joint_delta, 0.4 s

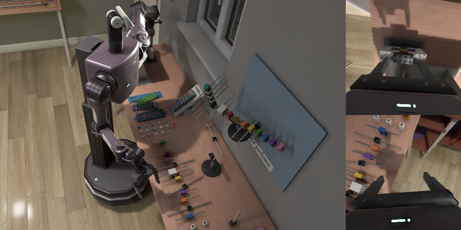R joints -7 -5 36 120 -41 -80 29, 436 -399 109, 45 -19 -87, -39 -92 0, 110. L joints 62 122 -122 54 -47 43 -102, -107 774 152, 0 0 -100, 69 -73 0, 82. Torso joints 747. Base. Camera 706 -1079 1448, -19 66 -73, 93 37 9

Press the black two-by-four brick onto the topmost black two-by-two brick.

R499500499501500500501500 L392541597529463543486528 B500500500
